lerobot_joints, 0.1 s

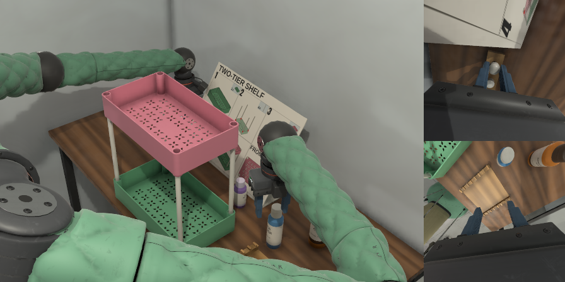R joints 67 40 -83 110 70 -88 4, 700 -109 947, 0 0 -100, 91 -42 0, 55. L joints 55 39 -59 47 74 -76 -91, 936 539 779, 0 -14 -99, -100 3 0, 22. Torso joints 810. Base. Camera -27 -769 1879, 51 62 -60, 78 -63 0
{"right_j1.pos": 66.5, "right_j2.pos": 40.1, "right_j3.pos": -82.9, "right_j4.pos": 109.7, "right_j5.pos": 69.7, "right_j6.pos": -88.0, "right_j7.pos": 3.6, "right_grip.pos": 50, "left_j1.pos": 55.1, "left_j2.pos": 39.0, "left_j3.pos": -59.1, "left_j4.pos": 46.5, "left_j5.pos": 74.0, "left_j6.pos": -76.3, "left_j7.pos": -90.9, "left_grip.pos": 20, "t1.pos": 810.4, "forward.pos": 0.0, "left.pos": 0.0, "turn_left.pos": 0.0}

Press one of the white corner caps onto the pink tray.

{"right_j1.pos": 66.5, "right_j2.pos": 40.2, "right_j3.pos": -82.9, "right_j4.pos": 109.8, "right_j5.pos": 69.7, "right_j6.pos": -88.0, "right_j7.pos": 3.6, "right_grip.pos": 50, "left_j1.pos": 56.2, "left_j2.pos": 41.7, "left_j3.pos": -58.0, "left_j4.pos": 52.1, "left_j5.pos": 74.3, "left_j6.pos": -80.0, "left_j7.pos": -88.3, "left_grip.pos": 0, "t1.pos": 810.5, "forward.pos": 0.0, "left.pos": 0.0, "turn_left.pos": 0.0}
